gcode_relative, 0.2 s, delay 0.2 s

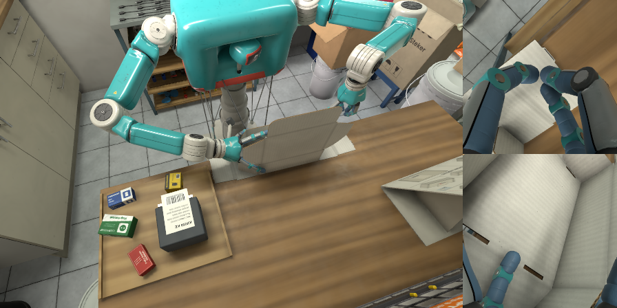R 464 -60 849, 3 90 -44, 100 -4 0, 126, tips 0 -85 117, 92 0 111, 0 79 120, -36 0 123. L 426 283 883, -1 15 -99, -5 99 15, 96, tips 0 10 123, 10 0 123, 0 -100 105, -10 0 123. Base. Camera 840 -234 1488, -51 12 -85, 29 96 -4

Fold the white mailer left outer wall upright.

T2 G91 G1 X-21.6 Y14.1 Z-15.4 A-9.7 B-1.2 C3.4 S96.7
